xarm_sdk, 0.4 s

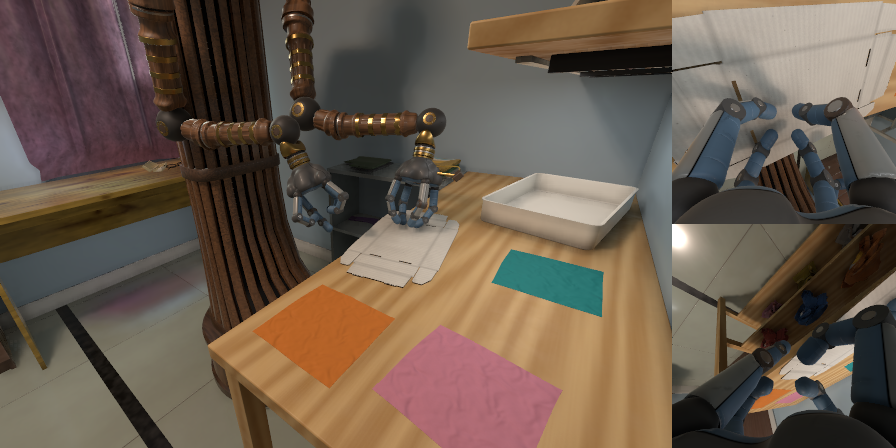R 463 -75 834, 47 5 -88, 88 8 47, 15, tips 0 0 179, 34 0 132, 0 35 132, -34 0 132. L 611 103 828, 3 -42 -91, 74 -60 30, 38, tips 0 30 179, 28 1 178, -1 -28 178, -30 0 179. Base. Camera 1010 -642 1178, -62 68 -40, 75 66 -4
right.set_servo_cartesian([463.3, -75.1, 833.9, 152.1, 0.0, 95.5])
right.set_gripper_position(65)
right.move_thumb(0.0, 0.1, 178.9)
right.move_index(33.9, 0.1, 132.3)
right.move_middle(-0.1, 34.7, 132.4)
right.move_ring(-33.9, 0.2, 132.4)
left.set_servo_cartesian([610.7, 103.0, 827.6, 161.8, 17.1, 45.7])
left.set_gripper_position(166)
left.move_thumb(0.0, 29.6, 178.9)
left.move_index(28.4, 0.6, 177.9)
left.move_middle(-1.2, -28.1, 178.2)
left.move_ring(-29.7, 0.0, 178.9)
base.move(0.0, 0.0, 0.0)

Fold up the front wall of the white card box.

right.set_servo_cartesian([464.5, -74.4, 833.4, 152.1, -0.1, 95.5])
right.move_thumb(0.0, -0.3, 178.3)
right.move_index(33.8, -0.1, 132.0)
right.move_middle(0.0, 34.9, 132.2)
right.move_ring(-34.1, -0.1, 132.2)
left.set_servo_cartesian([609.1, 101.3, 818.5, 161.8, 17.5, 45.8])
left.set_gripper_position(227)
left.move_thumb(0.0, 30.0, 179.2)
left.move_index(36.4, -4.3, 182.0)
left.move_middle(0.4, -41.4, 183.0)
left.move_ring(-29.9, 0.0, 179.3)
base.move(0.1, 0.0, 0.0)
